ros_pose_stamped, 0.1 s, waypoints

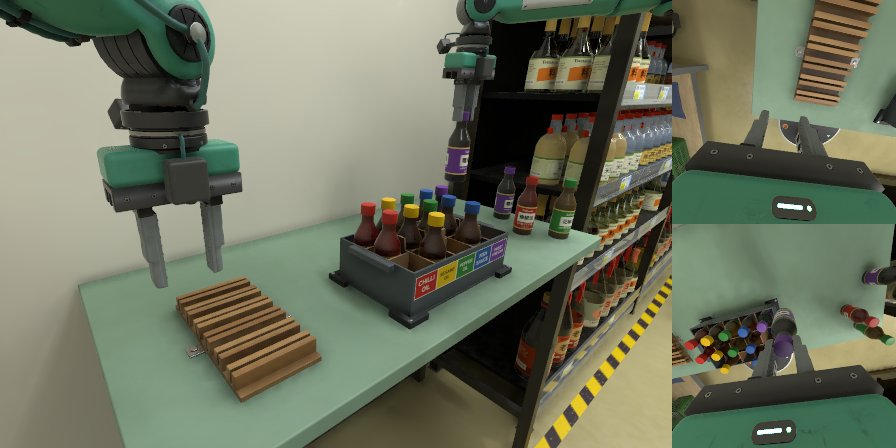R 537 -290 303, 0 0 -100, 0 -100 0, 26. L 367 340 182, 0 0 -100, 8 -100 0, 44. Base. Camera 7 407 353, 77 -53 -35, -56 -83 2
right_pose: {position: {x: 0.5371, y: -0.2898, z: 0.3028}, orientation: {x: -1.000, y: -0.002, z: -0.002, w: 0.001}}
right_gripper: {position: 0.0260}
left_pose: {position: {x: 0.3671, y: 0.3399, z: 0.1820}, orientation: {x: 0.999, y: 0.038, z: -0.002, w: 0.001}}
left_gripper: {position: 0.0439}
base: {forward: 0.0000, left: 0.0000, turn_left: 0.000}

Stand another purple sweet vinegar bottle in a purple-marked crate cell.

right_pose: {position: {x: 0.4824, y: -0.2443, z: 0.3194}, orientation: {x: -1.000, y: 0.000, z: 0.001, w: 0.001}}
right_gripper: {position: 0.0170}
left_pose: {position: {x: 0.3669, y: 0.3401, z: 0.1820}, orientation: {x: 0.999, y: 0.040, z: 0.000, w: 0.000}}
base: {forward: -0.0003, left: 0.0002, turn_left: 0.000}
